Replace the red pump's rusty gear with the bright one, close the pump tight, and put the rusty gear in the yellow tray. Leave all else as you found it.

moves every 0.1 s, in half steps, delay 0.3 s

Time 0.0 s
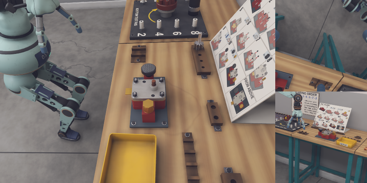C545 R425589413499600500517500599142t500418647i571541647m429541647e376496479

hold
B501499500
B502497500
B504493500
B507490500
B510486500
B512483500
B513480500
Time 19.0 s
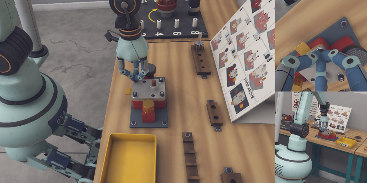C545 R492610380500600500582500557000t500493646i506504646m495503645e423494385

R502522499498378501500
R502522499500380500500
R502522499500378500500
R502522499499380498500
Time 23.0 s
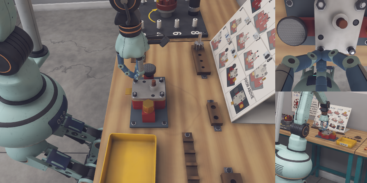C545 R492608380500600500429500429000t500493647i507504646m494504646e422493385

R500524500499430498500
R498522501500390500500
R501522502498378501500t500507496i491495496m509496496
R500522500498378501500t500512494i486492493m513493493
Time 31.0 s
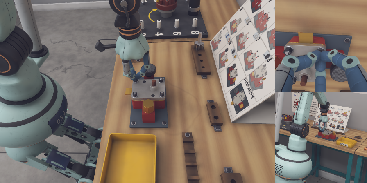C545 R492609380500600500527500596000t500493647i505503645m494502645e423494385

R502522499498378501500
R503522500497380500500
R503518500500386500500
R503502500500428500500
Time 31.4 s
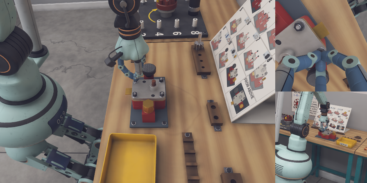C545 R492609380500600500442500582000t500493647i505503645m494502645e423494385

R501486502500472500500
R500484500
hold
R500498500
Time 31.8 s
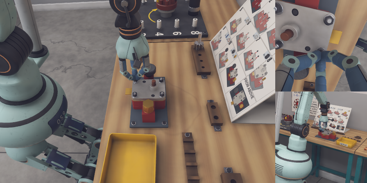C545 R492609380500600500405500530000t500493647i505503646m494503646e422493385

hold
R500500500500508500500
R500500500500550500500
R500500500501594502500
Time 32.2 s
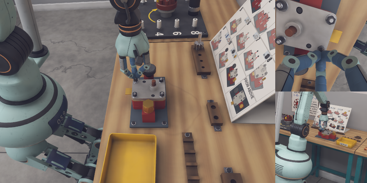C545 R492607380500600500404500529000t500493647i505503646m494503646e421493385

R500500500501612502500t500506497i494496497m506497497
R500500500500616500500t500504498i497498498m504498498
R500500500500620500500m504498498
R500500500501620502500m504498498
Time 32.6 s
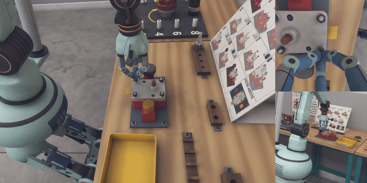C545 R492607380500600500436500577000t500493647i506503646m494503646e421493385

R500502500501620502500
R500502500500616500500
R500500500500620500500
R500500500501618502500
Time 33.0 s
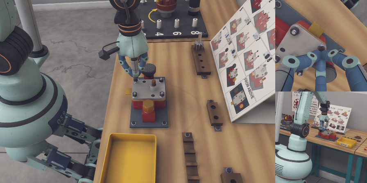C545 R492607380500600500510500600000t500492647i506504646m493503647e421493385

R500500500501618502500
R500500500501618502500
R500500500500618500500m504498498
R500500500500618500500
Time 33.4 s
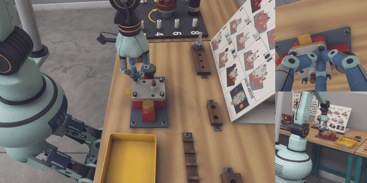C545 R492607380500600500584500554000t500492647i506504646m493503647e421493385

R500500500501618502500
R500500500501616502500
R500500500500616500500
R500500500500618500500t500504498m504499498
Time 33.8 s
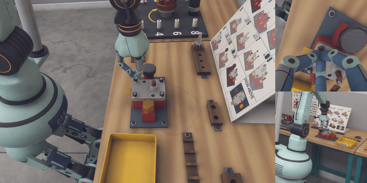C545 R492607380500600500594500467000t500492647i506504646m493503647e421493385

R500500500500618500500
R500500500501616502500
R500500500501616502500
R500500500500618500500
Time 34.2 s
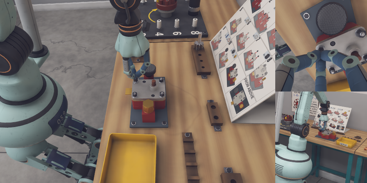C545 R492607380500600500533500406000t500492647i506504646m493503647e421493385

R500500500500620500500
R500502500500618500500
R500508500500616500500
R500514500501602502500
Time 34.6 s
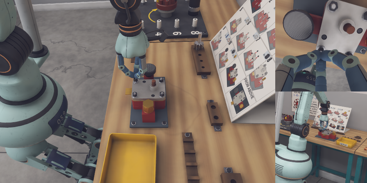C545 R492607380500600500447500415000t500492647i506504646m493503647e421493385

R500520500500520500500
R500524500500430500500
R500522500500388500500i497497498m503499498
R500522500498380501500t500508496i492495496m508496496
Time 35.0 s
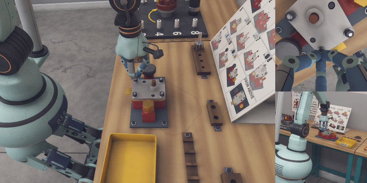C545 R492609380500600500405500469000t500492647i506504646m494503646e423494385

R500520500498380501500t500512493i488492493m513494493
R500520500500380500500i488492493m514493493
R500520500500380500500t500512494i488492493
R500520500500380500500
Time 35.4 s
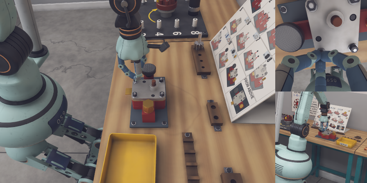C545 R492609380500600500452500412000t500493647i505503645m493502645e423494385

R500520500500380500500t500513494i487493493
R499520498500378500500m514494493
R499520498498378501500
R499520498498380501500
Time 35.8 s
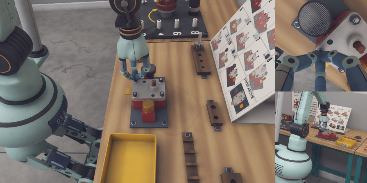C545 R492609380501600500538500408000t500493647i505503645m494502645e423494385

R499520498498380501500
R500520497498378501500
R500520497498378501500
R500520497500378500500
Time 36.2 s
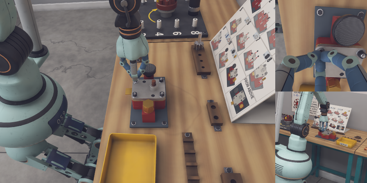C545 R492609380501600500599499483000t500493647i505503645m494502645e423494385

R500520497500378500500
R500520497498378501500
R502520499498380501500
R502520499500380500500
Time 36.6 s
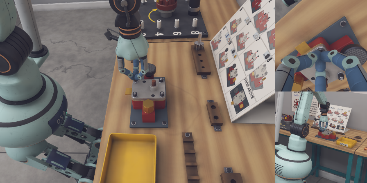C545 R492609380500600501581499558000t500493647i505503645m494502645e423494385

R502520499499378498500
R502520499499380498500
R502520499498380501500
R502520499498378501500
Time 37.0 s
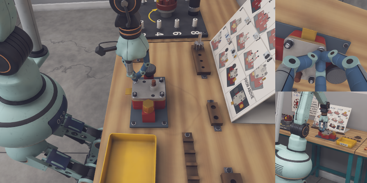C545 R492609380500600500505500600000t500493647i505503645m494502645e423494385

R500520500500378500500
R500518500500388500500
R500500500500428500500
R500484500500472500500m514493492
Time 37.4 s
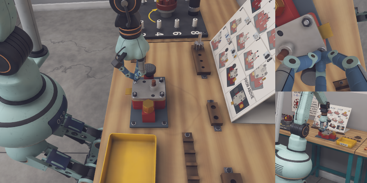C545 R492609380500600500418500558000t500494647i505504645m494502645e423494385

R500484500i487492492
hold
R500498500
hold
